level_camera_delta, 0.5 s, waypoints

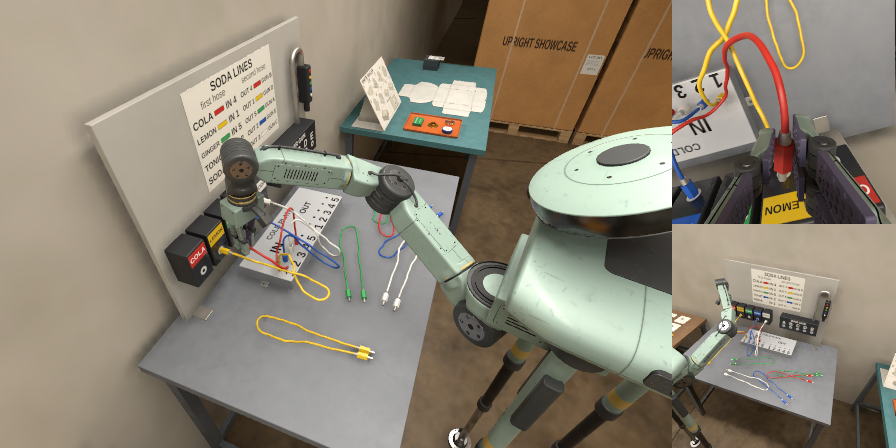R -229 626 640, -13 99 5, -60 -3 -80, 15. Base. Camera 915, -1 66 75, 100 1 0

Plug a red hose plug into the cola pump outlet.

R432577474505468501485 B500500500
